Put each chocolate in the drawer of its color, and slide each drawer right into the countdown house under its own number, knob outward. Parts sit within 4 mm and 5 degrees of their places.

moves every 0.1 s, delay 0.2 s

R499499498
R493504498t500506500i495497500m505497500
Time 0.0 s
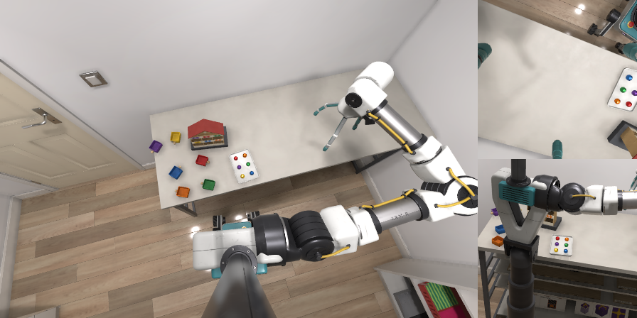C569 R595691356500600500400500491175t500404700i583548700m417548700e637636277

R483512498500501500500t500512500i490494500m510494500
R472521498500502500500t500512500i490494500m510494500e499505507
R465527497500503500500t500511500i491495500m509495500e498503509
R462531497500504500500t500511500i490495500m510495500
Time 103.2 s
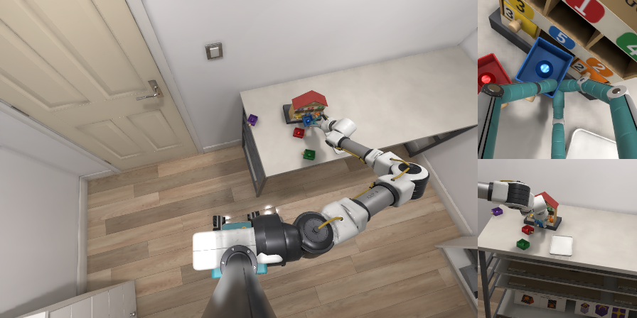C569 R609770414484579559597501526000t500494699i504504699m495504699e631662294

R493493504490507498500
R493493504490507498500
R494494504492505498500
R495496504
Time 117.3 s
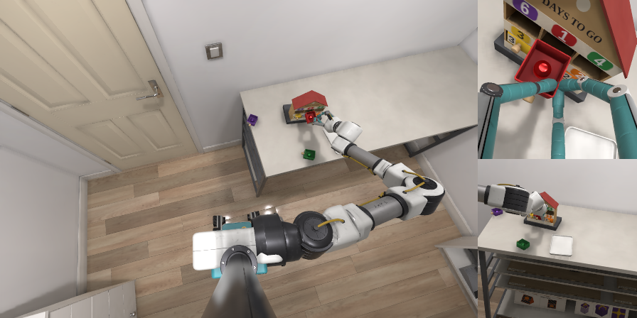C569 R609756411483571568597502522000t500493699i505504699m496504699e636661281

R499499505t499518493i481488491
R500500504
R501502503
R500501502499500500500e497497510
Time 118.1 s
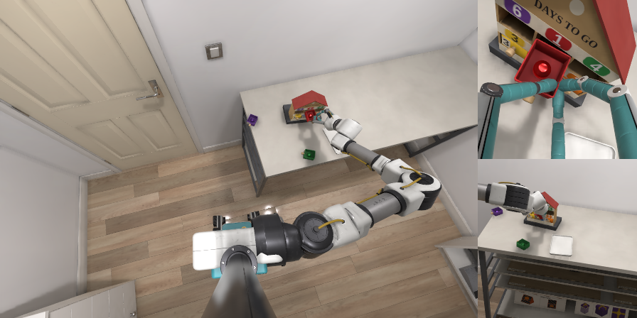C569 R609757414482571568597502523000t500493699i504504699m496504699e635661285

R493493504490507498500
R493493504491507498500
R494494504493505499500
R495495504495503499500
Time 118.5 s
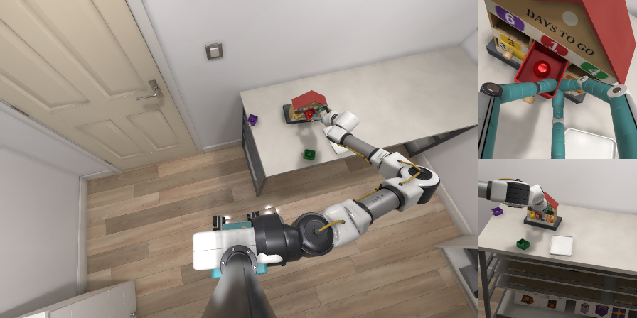C569 R609756416489578561599502515000t500493699i504504699m496504699e634659289

R496497505497502499500
R497497504
hold
hold
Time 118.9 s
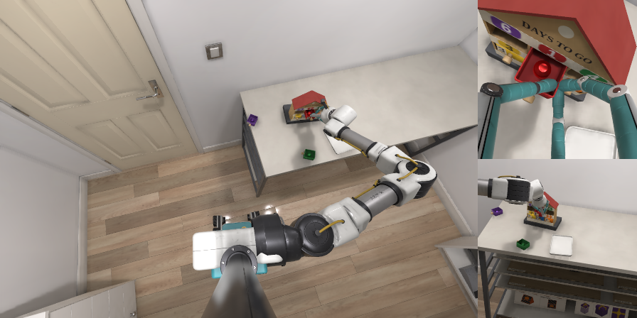C569 R607755417492582557599502511000t500493699i504504699m496504699e632658293

hold
Rt499513495i486492493m512490494
Rt500505498i495497498m504496498
Rt500499500i501500500m499500500
Rt500499500i501500500m499500500
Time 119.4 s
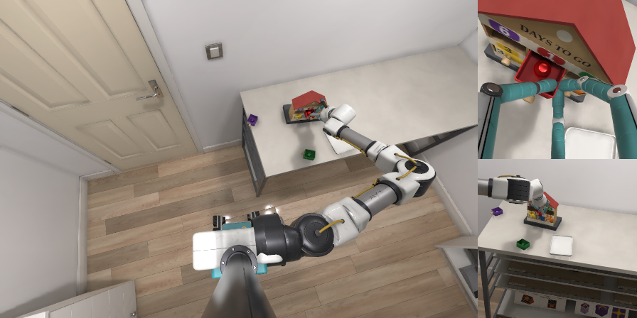C569 R607755418492582557599502511000t500493699i504504699m496504699e632658294

Rt500499500i502501500m499501500
Rt500498500i502501500m498501500
Rt500496500i503502500m496502500
Ri503501500
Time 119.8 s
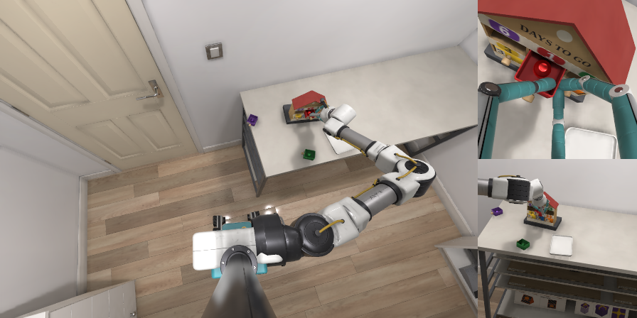C569 R607755418492582557599502511004t500491700i507505699m494505699e632658294

Rt500498500m497501500
Ri502500500m498500500
hold
R499493496
R499487492500501501500m499500500
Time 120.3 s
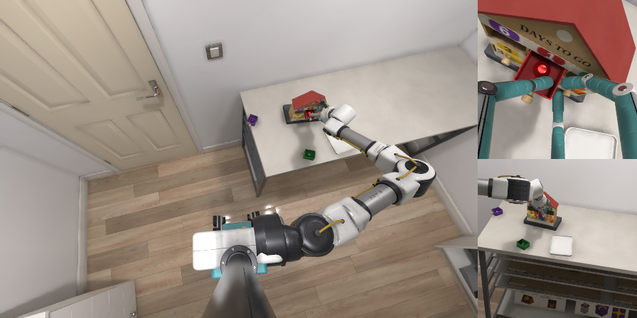C569 R607755418492582557599502511012t500487700i510506699m490507699e632658294

R499484485500504503500
R497487478500507505500
R496496472499510506500
R494506469499511507500
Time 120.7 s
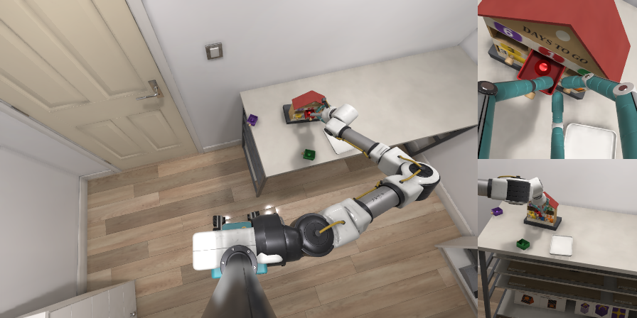C569 R608751415492582557600504508013t500487700i511506699m489507699e633657291

R494517475499511507500
R494521485500510506500
R494518498500506504500
R495510507500503502500e495501514
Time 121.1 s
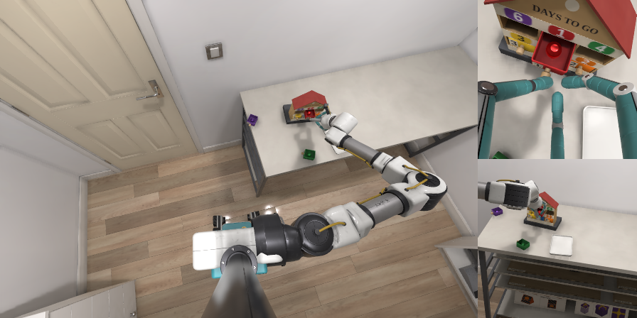C569 R606754406493582557599512495013t500487700i511506699m489507699e636657284

R496502515
R497498518
R497497520
R497497519
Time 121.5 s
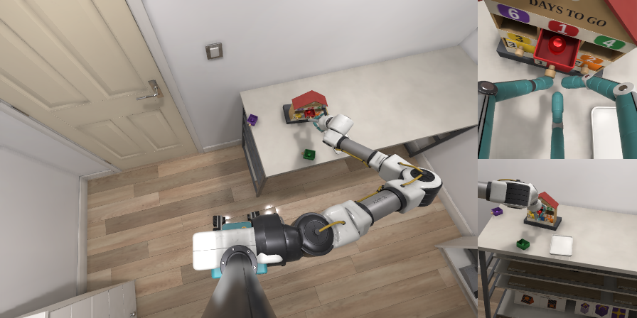C569 R605758409493582557599514491013t500487700i511506699m489507699e635658287

R496497516
R497498512
R497498507
R499499504
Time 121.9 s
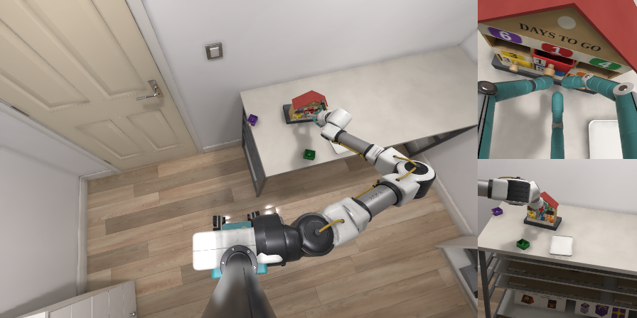C569 R604757416493582557599515491013t500487700i511506699m489507699e632658293

hold
hold
hold
R495497494500495496500t500498500i502501500m499500500
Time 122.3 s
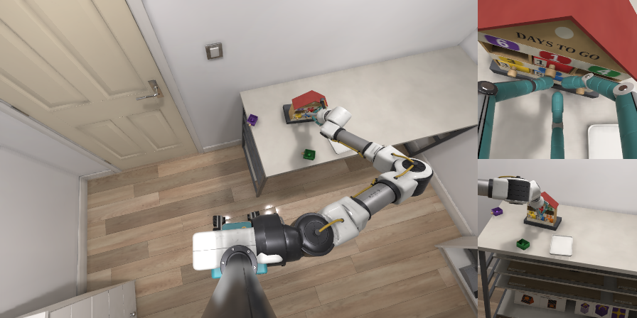C569 R604758418493582557599514491013t500487700i511506699m489507699e631659295

R491497488500489491500t500497500
R481498483501481484500
R472499481501476479500t500499500
R462501482501472475500t500501500
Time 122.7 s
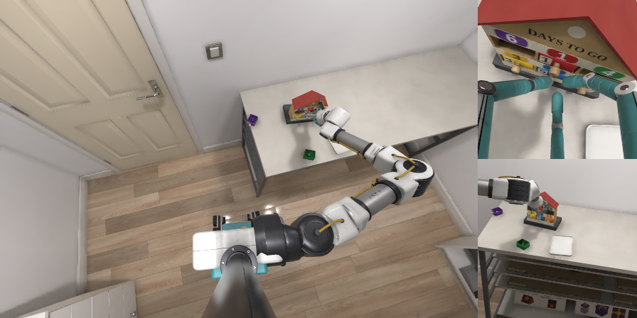C569 R603757415494582557600508499016t500485700i512507699m488507699e631658294

R457502485500470474500e494498512
R454504488500470474500e490498519
R453503491499470475500
R452504494499470475500
